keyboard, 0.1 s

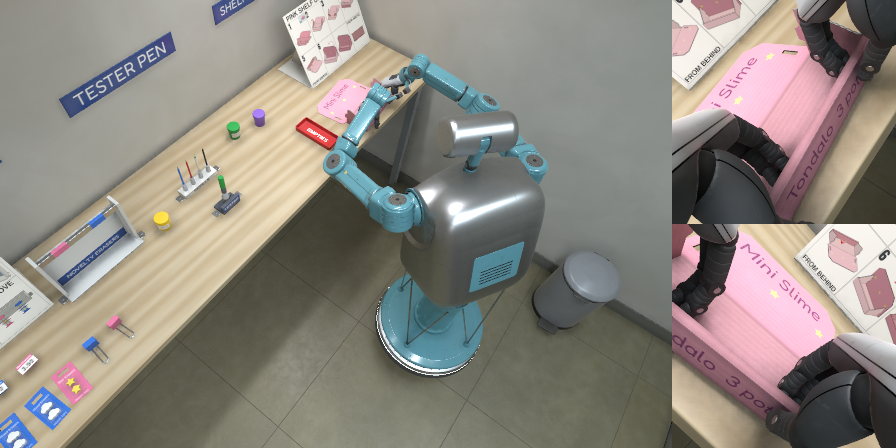R 286 1294 1418, 10 99 -4, -83 10 56, 5, tips 16 48 121, 21 66 124, 4 68 126. L 211 1298 1301, 25 97 -7, 53 -20 -83, 47, tips 15 -17 124, 21 -81 126, 4 -76 125. Base. Camera 2143, 5 84 53, 100 -5 0

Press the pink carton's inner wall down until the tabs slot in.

R> x5 L> r2 j1 index 0 1 0
